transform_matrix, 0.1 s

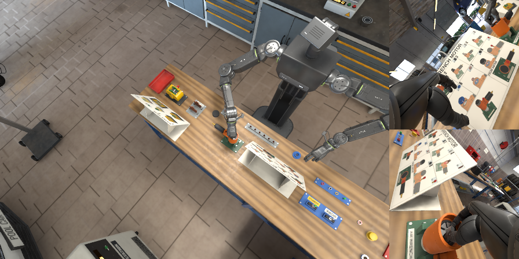R 561 -119 154, 0 1 -100, 73 68 1, 3, tips 13 29 105, 13 51 106, 5 38 53, -9 36 47, -18 35 43. L 413 346 218, 34 0 -94, -87 37 -31, 58, tips 12 -4 105, 20 -74 106, 5 -75 106, -8 -34 56, -18 -33 50. Base. Camera 996 97 1548, -20 -31 -93, -64 76 -12
right matrix: -0.679 0.734 0.001 0.561 0.734 0.679 0.014 -0.119 0.010 0.010 -1.000 0.154; gripper: 0.003; thumb: 0.013 0.029 0.105; index: 0.013 0.051 0.106; middle: 0.005 0.038 0.053; ring: -0.009 0.036 0.047; little: -0.018 0.035 0.043
left matrix: -0.351 -0.872 0.340 0.413 -0.927 0.375 0.003 0.346 -0.130 -0.314 -0.940 0.218; gripper: 0.058; thumb: 0.012 -0.004 0.105; index: 0.020 -0.074 0.106; middle: 0.005 -0.075 0.106; ring: -0.008 -0.034 0.056; little: -0.018 -0.033 0.050
base: 0.000 0.000 0.000

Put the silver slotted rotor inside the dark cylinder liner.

right matrix: -0.679 0.734 0.001 0.561 0.734 0.679 0.014 -0.118 0.010 0.010 -1.000 0.156; gripper: 0.005; thumb: 0.013 0.027 0.104; index: 0.014 0.052 0.106
left matrix: -0.351 -0.872 0.340 0.413 -0.927 0.375 0.004 0.346 -0.131 -0.314 -0.940 0.218; ring: -0.008 -0.034 0.055
